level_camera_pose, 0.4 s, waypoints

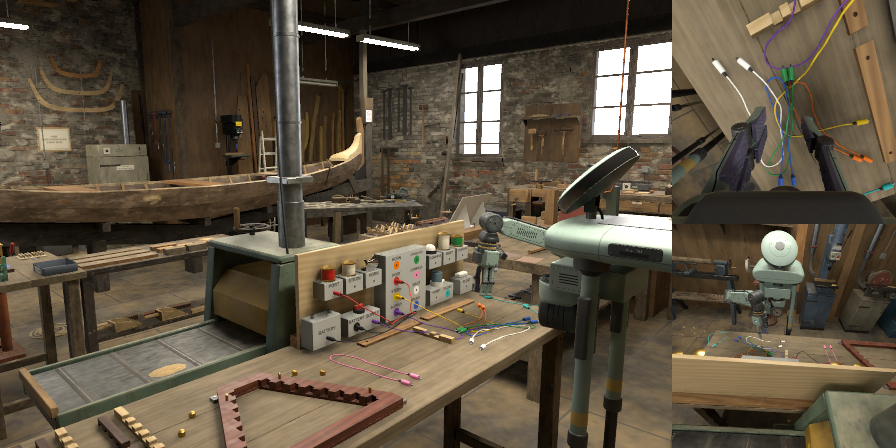R 518 538 1804, -12 99 -3, -31 -1 95, 45. Base. Camera 698, 0 16 99, 100 2 0
R629635701488599497469499595045 B500500500

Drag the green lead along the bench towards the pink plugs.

R656642704496600495424500565045
